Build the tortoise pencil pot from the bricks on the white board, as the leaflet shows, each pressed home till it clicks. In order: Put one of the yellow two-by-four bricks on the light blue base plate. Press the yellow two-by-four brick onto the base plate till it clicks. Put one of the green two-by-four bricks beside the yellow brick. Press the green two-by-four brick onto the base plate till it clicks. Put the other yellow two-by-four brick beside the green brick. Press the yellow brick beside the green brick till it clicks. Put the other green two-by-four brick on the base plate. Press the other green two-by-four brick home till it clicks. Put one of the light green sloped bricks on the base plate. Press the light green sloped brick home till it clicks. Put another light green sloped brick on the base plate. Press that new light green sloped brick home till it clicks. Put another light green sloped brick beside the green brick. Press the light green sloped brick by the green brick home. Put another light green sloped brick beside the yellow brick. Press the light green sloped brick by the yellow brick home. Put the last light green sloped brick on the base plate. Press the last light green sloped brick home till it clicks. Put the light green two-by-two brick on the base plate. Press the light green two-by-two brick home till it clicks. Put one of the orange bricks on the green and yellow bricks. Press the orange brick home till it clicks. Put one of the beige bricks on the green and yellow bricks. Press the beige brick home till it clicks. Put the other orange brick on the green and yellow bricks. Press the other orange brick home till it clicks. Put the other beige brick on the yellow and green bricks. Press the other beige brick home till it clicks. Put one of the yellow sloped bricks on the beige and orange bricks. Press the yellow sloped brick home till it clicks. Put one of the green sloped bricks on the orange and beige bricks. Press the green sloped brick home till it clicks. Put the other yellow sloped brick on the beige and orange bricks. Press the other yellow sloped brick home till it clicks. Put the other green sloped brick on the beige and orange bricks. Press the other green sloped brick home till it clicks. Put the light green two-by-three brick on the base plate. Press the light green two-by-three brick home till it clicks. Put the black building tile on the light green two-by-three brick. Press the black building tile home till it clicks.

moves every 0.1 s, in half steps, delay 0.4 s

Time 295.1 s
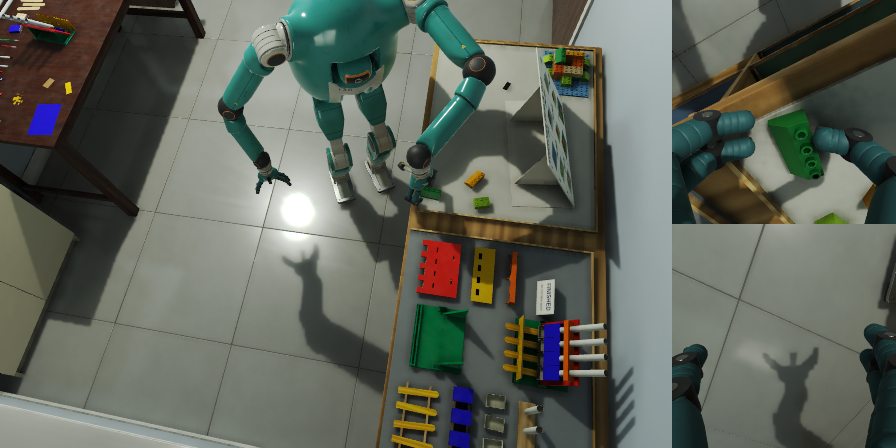C565 R381990522499600500596501529126t500425646i512574647m488574647e370859533 L536877445511599501564492576043t500531630i512471631m488470630e576795498

B502496500
B501496499
B501496499
B501497500
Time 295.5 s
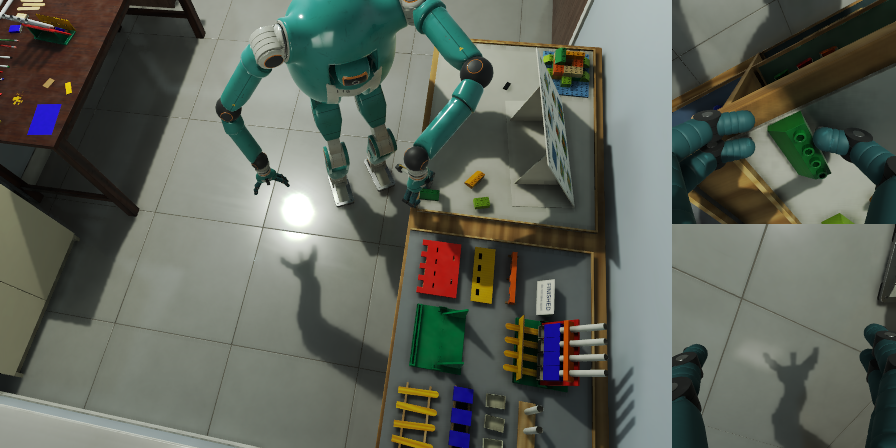C565 R379990520499600500596501529126t500425646i512574647m488574647e368859531 L534877443511599501565492576043t500531630i512471631m488470630e574795496

B501497500
B501497500
B501498500
B501498500
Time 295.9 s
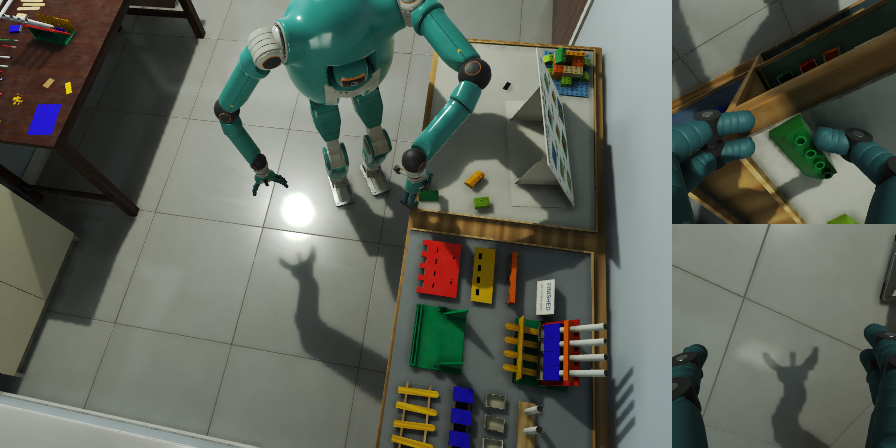C565 R377990519499600500596501529126t500425646i512574647m488574647e367859530 L532877442511599501565492576043t500531630i512471631m488470630e573795495

hold
hold
B500499500
hold
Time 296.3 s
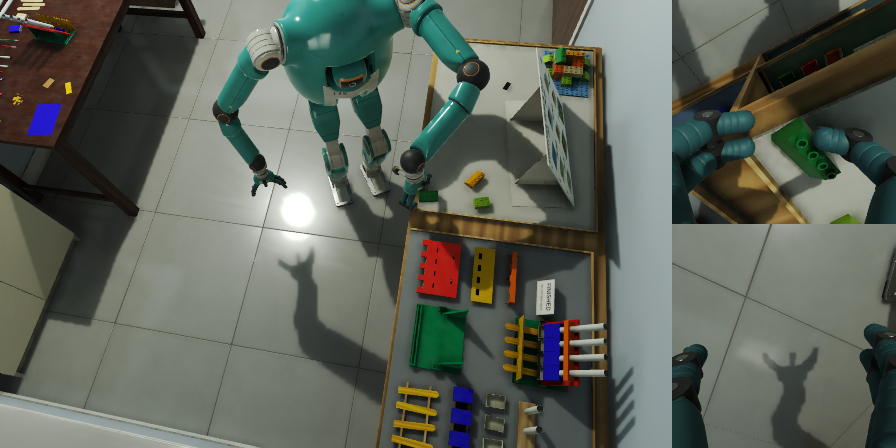C565 R376990519499600500596501529126t500425646i512574647m488574647e366859529 L531877441511599501565492576043t500531630i512471631m488470630e572795494

B501499500
B502497500
B502495499
B502494499
